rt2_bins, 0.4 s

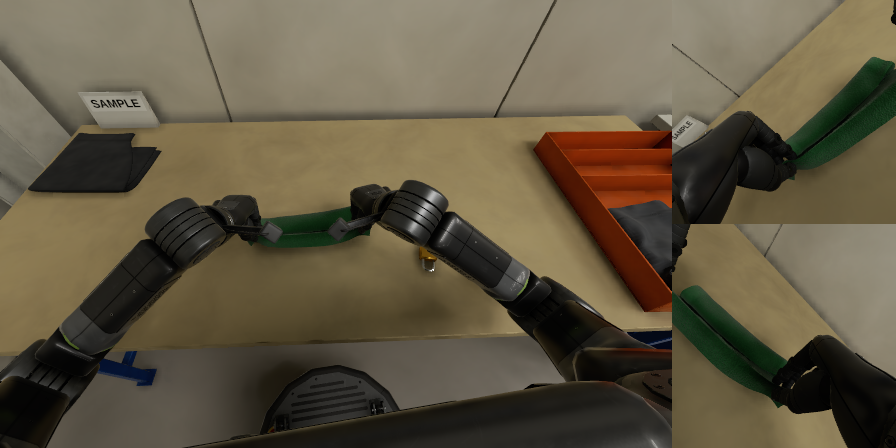R 415 -112 111, 10 2 -99, 98 17 11, 2, tips 15 36 126, 21 53 126, 4 54 126, -13 47 121, -28 48 109. L 424 112 110, 10 -3 -99, -98 17 -11, 0, tips 16 -38 125, 23 -52 126, 3 -50 125, -13 -47 121, -27 -49 110. Base. Head -8 52. Camera 81 -11 586, 58 -9 -81, -14 -99 0

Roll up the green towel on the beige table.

0 133 127 176 129 117 128 255 128 128 128 128 128 128 128 128 128 128 128 128 128 128 128 131 127 176 128 118 128 255 128 128 128 128 128 128 128 128 128 128 128 128 128 128 128 128 128 128 128 128
